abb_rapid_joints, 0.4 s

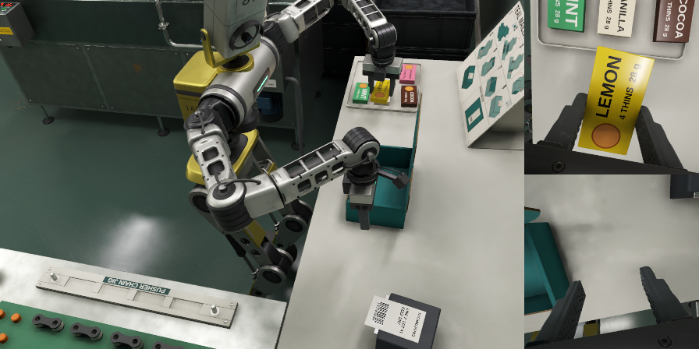R joints 101 56 -89 100 94 -95 39, 466 -271 181, 10 0 -100, 9 -100 0, 60. L joints 114 61 -113 117 -86 89 -37, 387 284 126, 0 13 -99, 100 -1 0, 51. Torso joints 402. Base. Camera 604 -1016 1072, -33 63 -70, 92 36 -11
T_ROB_R: MoveAbsJ [101.1,55.9,-89.0,99.7,94.3,-94.8,38.7], vmax, fine, tool0;
T_ROB_R: g_MoveTo 59.7;
T_ROB_L: MoveAbsJ [113.6,61.2,-112.6,117.3,-85.5,89.3,-37.2], vmax, fine, tool0;
T_ROB_L: g_MoveTo 51.0;
Set_torso [402.1];
Set_base [0.0,0.0,0.0];

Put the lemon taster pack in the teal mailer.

T_ROB_R: MoveAbsJ [101.2,55.9,-89.0,99.7,94.4,-94.9,38.6], vmax, fine, tool0;
T_ROB_L: MoveAbsJ [108.6,35.6,-107.1,110.3,-83.5,83.6,-52.7], vmax, fine, tool0;
T_ROB_L: g_MoveTo 48.9;
Set_torso [401.1];
Set_base [0.0,0.1,0.0];
